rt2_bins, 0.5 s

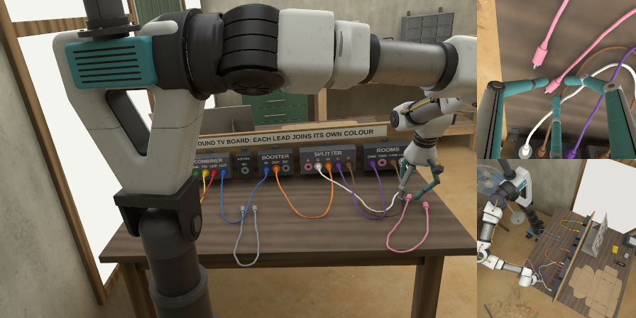R 547 -529 21, 24 10 -97, 11 99 13, 32, tips 0 -22 199, 20 11 200, -19 11 200. Base. Camera -497 -338 616, 87 29 -40, 27 -96 -11

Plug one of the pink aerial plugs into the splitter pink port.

0 128 129 124 129 127 128 252 128 135 128 121 124 128 135 124 128 128 128 128
